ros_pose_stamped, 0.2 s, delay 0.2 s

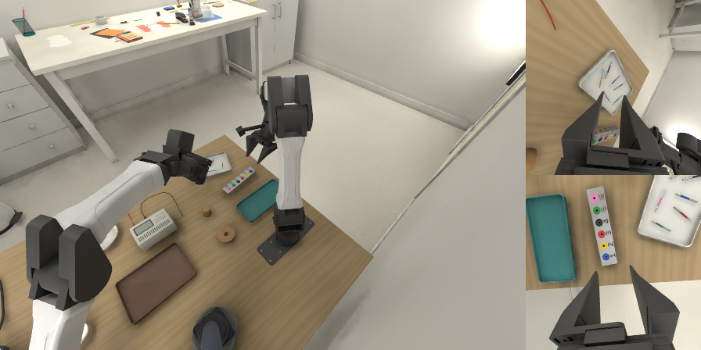R 341 -404 867, -2 37 -93, 99 11 2, 52. L 454 -209 888, 42 -50 -76, 26 -73 63, 32. Camera -103 -52 1441, 48 -43 -77, -67 -74 0
right_pose: {position: {x: 0.3408, y: -0.4038, z: 0.8670}, orientation: {x: -0.654, y: -0.732, z: -0.136, w: 0.133}}
right_gripper: {position: 0.0524}
left_pose: {position: {x: 0.4543, y: -0.2090, z: 0.8880}, orientation: {x: 0.916, y: 0.197, z: 0.164, w: 0.309}}
left_gripper: {position: 0.0318}

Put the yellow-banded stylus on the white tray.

right_pose: {position: {x: 0.3346, y: -0.4050, z: 0.8861}, orientation: {x: -0.653, y: -0.731, z: -0.133, w: 0.149}}
right_gripper: {position: 0.0523}
left_pose: {position: {x: 0.4519, y: -0.2053, z: 0.8832}, orientation: {x: 0.919, y: 0.200, z: 0.159, w: 0.301}}
left_gripper: {position: 0.0348}
